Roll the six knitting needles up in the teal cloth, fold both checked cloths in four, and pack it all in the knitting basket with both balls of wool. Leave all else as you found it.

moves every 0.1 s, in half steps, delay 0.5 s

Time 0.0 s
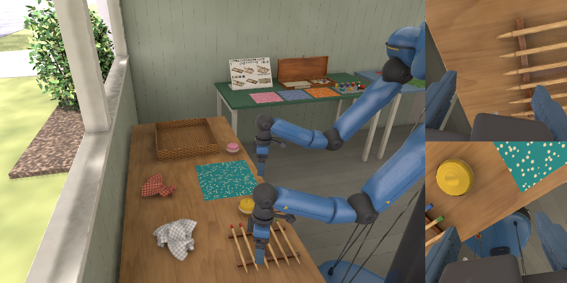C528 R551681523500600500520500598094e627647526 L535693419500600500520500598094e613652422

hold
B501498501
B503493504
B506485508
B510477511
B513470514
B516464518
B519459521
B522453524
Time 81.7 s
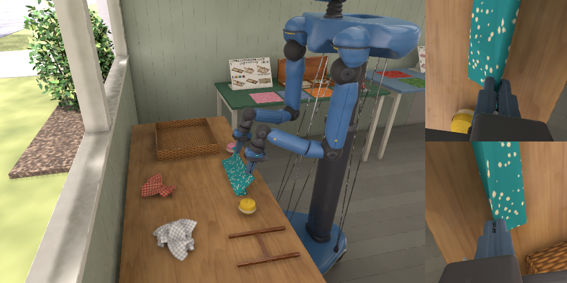C528 R530705600474596494405474482002e612663642 L541705547474596494595527518007e631663533

R524522504498500506500 L523522505498500506500
R521524504498500506500 L521524504498500506500
R518528505497500508500 L519528503498500506500
R517534504497500508500 L518534502500500507500
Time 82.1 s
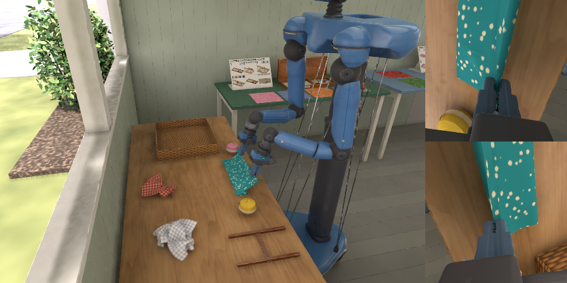C528 R536709601469595493407468482002e620662648 L547709548469595494593532518007e640663530

R513538501497500508500 L515538503499500509500
R511538502498498506500 L512538503498500506500
R508532503500500504500 L508532503500500504500
R506518502500500504500 L504518500
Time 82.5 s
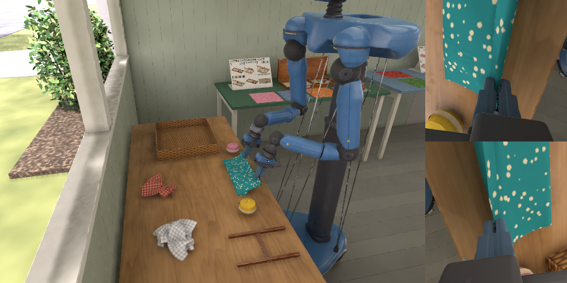C528 R541714602464593493409464482002e626660653 L552714550465593492591536518007e647661527

L501506498499500502500
R500498500500500500500
hold
hold
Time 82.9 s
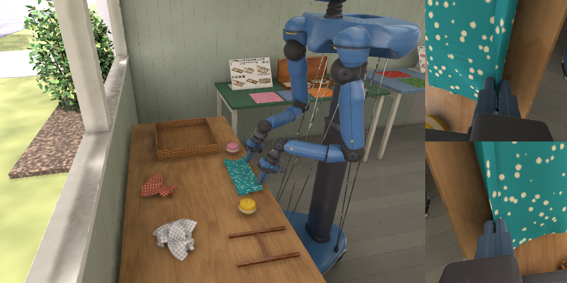C528 R544723603460591491411459482002e629658657 L555722550460591491589541518007e651660524

hold
R503500499 L504500500
R506502502 L506500502
R508502503 L508500503
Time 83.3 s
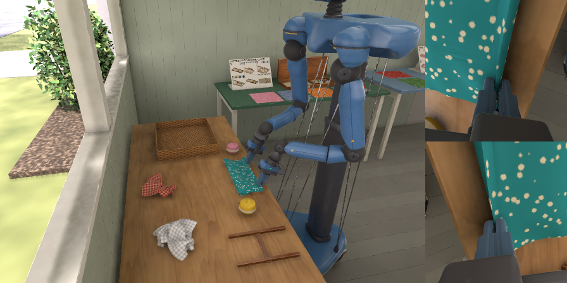C528 R545724603458590491411457482002e630658659 L555724550459591491589542518007e651660523

R509500501500500500520 L508500503500500500515
L504500500
hold
hold
